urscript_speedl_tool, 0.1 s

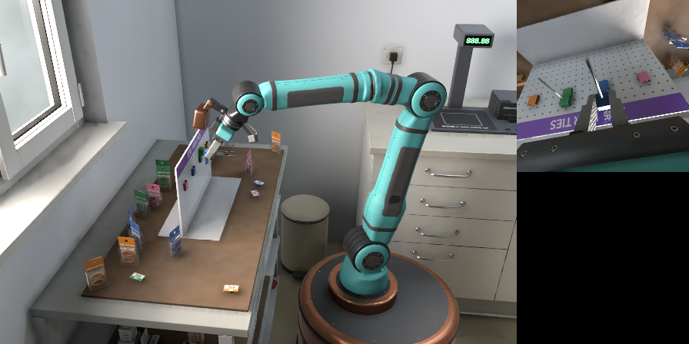R -161 707 1438, -55 83 8, -14 0 -99, 21. Camera 1768, -1 48 88, 100 1 0

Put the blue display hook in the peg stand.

speedl(in_tool([-0.030, 0.001, 0.027, 0.00, 0.00, 0.00]), a=5)
rq_move(254)
